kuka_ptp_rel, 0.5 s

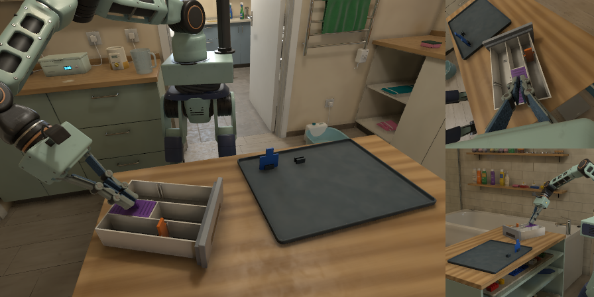R joints 41 74 40 58 -1 68 79, 636 -81 886, 3 63 -77, 98 -16 -9, 5. Torso joints 401. Base. Camera 984 144 1232, -83 -3 -55, -1 100 -5

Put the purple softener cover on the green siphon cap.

PTP_REL {A1 2.29, A2 -3.08, A3 0.25, A4 9.00, A5 -0.91, A6 -9.87, A7 -2.64}
GRIP(0.5)
